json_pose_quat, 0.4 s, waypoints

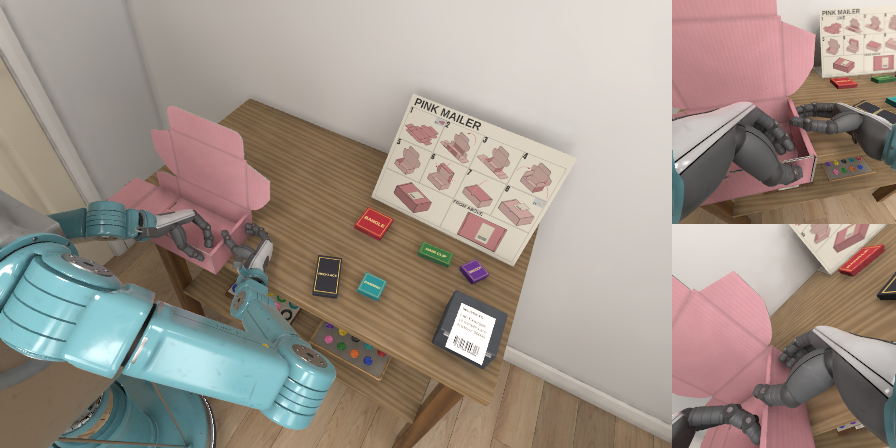R 449 -138 58, 29 95 -11, 93 -30 -23, 52, tips 30 14 124, 21 80 125, 4 81 125. L 380 -101 62, 10 -60 -80, -99 -17 1, 22, tips 13 -17 124, 20 -52 121, 4 -58 123. Base. Camera -13 -574 841, 60 24 -76, 46 -88 8
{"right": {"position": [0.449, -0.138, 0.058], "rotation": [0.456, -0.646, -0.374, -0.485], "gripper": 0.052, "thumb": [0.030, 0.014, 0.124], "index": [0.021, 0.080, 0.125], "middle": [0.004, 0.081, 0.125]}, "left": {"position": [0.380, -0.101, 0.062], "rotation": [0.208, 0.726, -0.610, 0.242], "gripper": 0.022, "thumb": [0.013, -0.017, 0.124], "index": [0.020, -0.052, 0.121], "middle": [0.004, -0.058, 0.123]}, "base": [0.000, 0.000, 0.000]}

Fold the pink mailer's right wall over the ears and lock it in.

{"right": {"position": [0.441, -0.137, 0.041], "rotation": [0.452, -0.646, -0.385, -0.479], "gripper": 0.046, "thumb": [-0.005, 0.018, 0.121], "middle": [0.004, 0.080, 0.126]}, "left": {"position": [0.391, -0.098, 0.062], "rotation": [0.203, 0.729, -0.607, 0.245], "gripper": 0.000, "thumb": [0.019, -0.059, 0.111], "index": [0.020, -0.041, 0.117], "middle": [0.004, -0.050, 0.120]}, "base": [0.000, -0.001, 0.000]}
